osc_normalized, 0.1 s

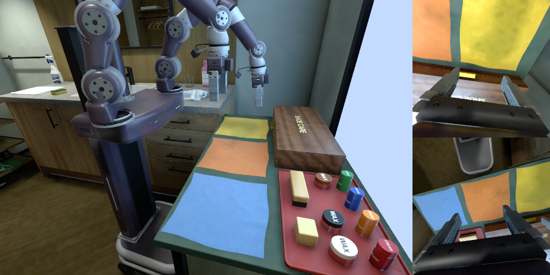R 351 14 256, 0 0 -100, 0 100 0, 94. L 470 289 159, 13 1 -99, -4 100 1, 94. Base. Camera 543 -640 431, -31 83 -45, 94 33 -4

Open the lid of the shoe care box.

[0.000, 0.000, 0.000, 0.000, 0.000, 0.000, -1.00, 0.096, -0.080, -0.058, 0.000, -0.052, 0.013, -1.00, 0.000, 0.000, 0.000]
